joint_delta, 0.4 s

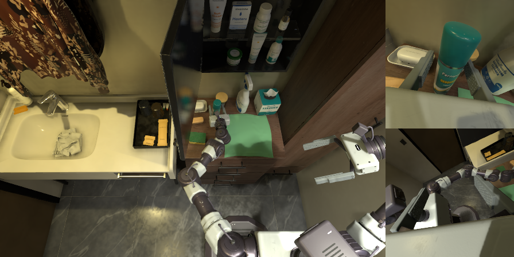R joints 131 37 -53 96 -64 54 -50, 314 -11 599, -10 86 -50, 97 -3 -25, 104. L joints 61 30 -74 75 13 -48 69, 819 210 96, 97 11 -23, 11 -99 0, 66. Torso joints 647. Camera 116 336 1233, 44 1 -90, 0 -100 -1

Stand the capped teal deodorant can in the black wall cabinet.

L500500498499504501497457
